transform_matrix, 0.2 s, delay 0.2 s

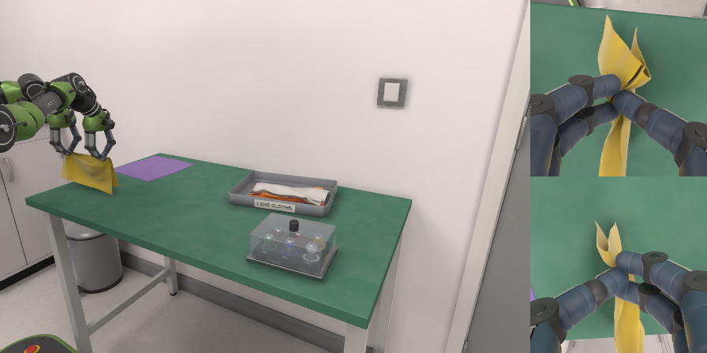R 434 -49 142, 0 1 -100, -100 -5 0, 0, tips 0 -1 141, 12 6 144, -12 2 143. L 422 133 134, -1 0 -100, 100 5 -1, 0, tips 0 5 142, 12 -7 145, -12 -6 144. Base. Camera -200 -1071 469, 80 50 -35, 53 -85 0
right matrix: 0.048 -0.999 0.000 0.434 -0.999 -0.048 0.007 -0.049 -0.007 -0.001 -1.000 0.142; gripper: 0.000; thumb: 0.000 -0.001 0.141; index: 0.012 0.006 0.144; middle: -0.012 0.002 0.143
left matrix: -0.046 0.999 -0.006 0.422 0.999 0.046 0.000 0.133 0.001 -0.006 -1.000 0.134; gripper: 0.000; thumb: 0.000 0.005 0.142; index: 0.012 -0.007 0.145; middle: -0.012 -0.006 0.144
base: 0.000 0.000 0.000

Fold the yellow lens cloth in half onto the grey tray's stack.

right matrix: 0.037 -0.999 -0.001 0.483 -0.999 -0.037 0.000 -0.060 0.000 0.001 -1.000 0.171; thumb: 0.000 0.013 0.133; index: 0.012 -0.007 0.137; middle: -0.012 -0.008 0.138
left matrix: -0.082 0.997 -0.001 0.460 0.997 0.082 -0.002 0.121 -0.002 -0.001 -1.000 0.170; thumb: 0.000 -0.010 0.133; index: 0.012 0.008 0.138; middle: -0.012 0.007 0.138
